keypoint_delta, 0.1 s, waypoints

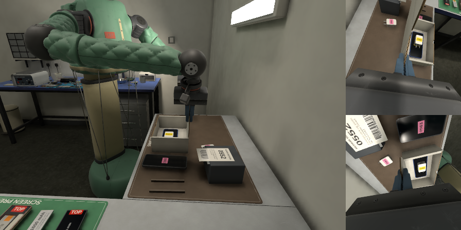R 61 273 642, 1 97 25, -100 0 6, 2. L 77 279 918, -4 71 -70, -100 0 6, 2. Base. Camera 1263, 0 38 93, 100 0 0

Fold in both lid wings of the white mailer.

R498500500496500500504500500 L499501500505499498496499499
